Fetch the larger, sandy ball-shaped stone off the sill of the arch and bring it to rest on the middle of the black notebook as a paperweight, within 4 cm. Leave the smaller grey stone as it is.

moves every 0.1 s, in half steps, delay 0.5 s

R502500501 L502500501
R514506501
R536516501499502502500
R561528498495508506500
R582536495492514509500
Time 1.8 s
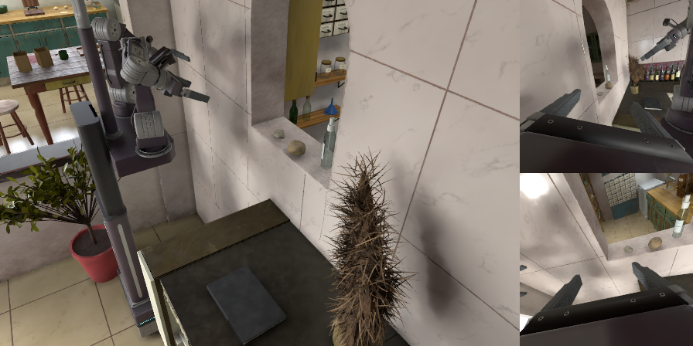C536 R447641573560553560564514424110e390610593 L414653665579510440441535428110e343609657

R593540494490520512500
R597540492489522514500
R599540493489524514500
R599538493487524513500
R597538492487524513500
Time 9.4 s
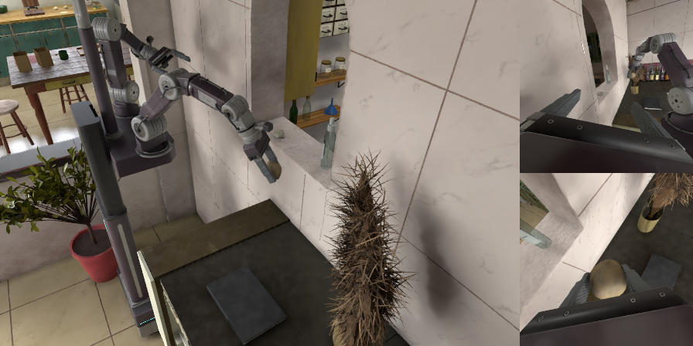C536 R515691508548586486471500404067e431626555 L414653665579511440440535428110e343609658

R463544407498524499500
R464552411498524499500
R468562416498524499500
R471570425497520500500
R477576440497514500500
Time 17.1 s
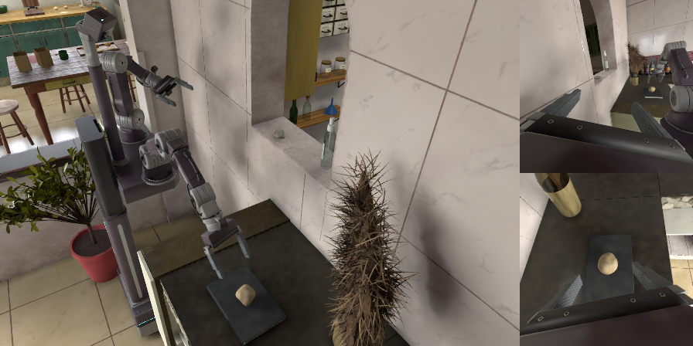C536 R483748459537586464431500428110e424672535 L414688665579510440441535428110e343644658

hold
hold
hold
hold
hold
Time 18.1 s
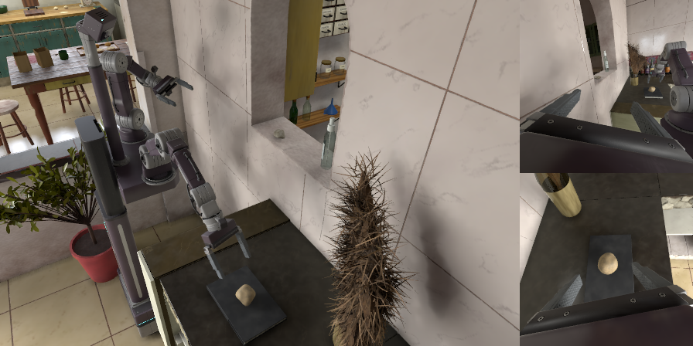C536 R483748459537586465431500428110e424672535 L414688665579510440441535428110e343644658

done
